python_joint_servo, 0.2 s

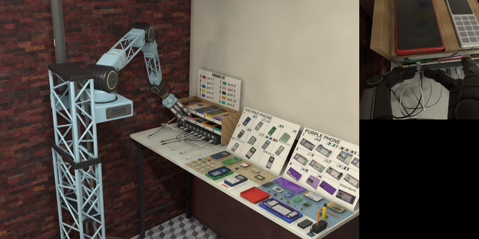R joints -32 65 3 87 85 -27 37, 822 381 114, 60 -10 -79, -12 -99 3, 17, tips 0 -21 157, 30 108 169, 0 19 161, -30 110 168. Torso joints 764. Camera -784 -1840 1063, 55 76 -34, 81 -58 1
arm.servo_j([-0.561, 1.141, 0.059, 1.522, 1.487, -0.477, 0.649])
arm.gripper.move(0.017)
arm.move_thumb(0.000, -0.021, 0.157)
arm.move_index(0.030, 0.108, 0.169)
arm.move_middle(0.000, 0.019, 0.161)
arm.move_ring(-0.030, 0.110, 0.168)
torso.move(0.764)

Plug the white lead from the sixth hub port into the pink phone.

arm.servo_j([-0.587, 1.061, 0.035, 1.650, 1.419, -0.455, 0.687])
arm.gripper.move(0.018)
arm.move_thumb(0.000, -0.022, 0.158)
arm.move_index(0.030, 0.121, 0.160)
arm.move_middle(0.000, 0.020, 0.160)
arm.move_ring(-0.030, 0.122, 0.159)
